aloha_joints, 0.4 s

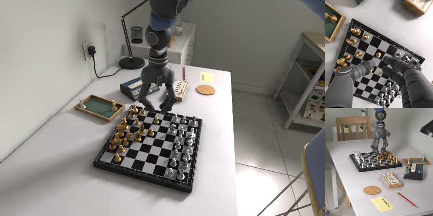R joints 120 36 -123 122 -66 13 -38, 644 -174 102, -1 -1 -100, -87 -50 1, 20, tips 0 -22 177, 15 20 178, -15 21 178. Torso joints 537. Camera 442 338 532, 26 -74 -62, -93 -36 4
[2.098, 0.626, -2.141, 2.129, -1.156, 0.234, -0.667, 0.13, 0.000, -0.022, 0.177, 0.015, 0.020, 0.178, -0.015, 0.021, 0.178, 0.537]

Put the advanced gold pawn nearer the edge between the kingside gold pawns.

[2.077, 0.624, -2.146, 2.127, -1.148, 0.209, -0.666, 0.10, 0.000, -0.020, 0.177, 0.015, 0.018, 0.178, -0.015, 0.019, 0.178, 0.537]
